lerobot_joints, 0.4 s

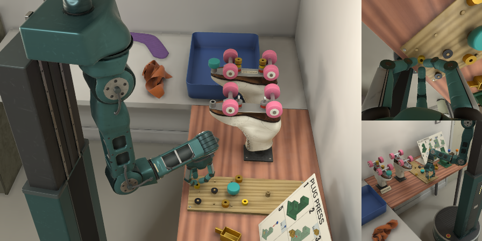R joints -38 -5 106 40 -94 103, 256 224 47, 0 0 -100, 50 -86 0, 13, tips 0 -19 150, 11 6 148, -11 6 148. Torso joints 751. Base. Camera 466 -884 1261, -18 75 -64, 98 22 -2
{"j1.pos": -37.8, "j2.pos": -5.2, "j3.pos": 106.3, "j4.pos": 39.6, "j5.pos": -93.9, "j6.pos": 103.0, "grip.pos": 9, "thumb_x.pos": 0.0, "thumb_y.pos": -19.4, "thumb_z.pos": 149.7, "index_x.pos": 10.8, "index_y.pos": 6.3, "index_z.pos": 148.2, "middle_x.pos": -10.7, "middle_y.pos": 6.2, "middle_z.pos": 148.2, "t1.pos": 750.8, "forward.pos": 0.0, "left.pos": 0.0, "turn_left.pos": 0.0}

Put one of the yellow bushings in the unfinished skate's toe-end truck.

{"j1.pos": -37.7, "j2.pos": -5.4, "j3.pos": 105.0, "j4.pos": 39.6, "j5.pos": -92.7, "j6.pos": 101.9, "grip.pos": 20, "thumb_x.pos": 0.0, "thumb_y.pos": -22.9, "thumb_z.pos": 152.6, "index_x.pos": 20.3, "index_y.pos": 11.4, "index_z.pos": 152.1, "middle_x.pos": -20.2, "middle_y.pos": 11.4, "middle_z.pos": 152.7, "t1.pos": 750.9, "forward.pos": 0.0, "left.pos": 0.0, "turn_left.pos": 0.0}
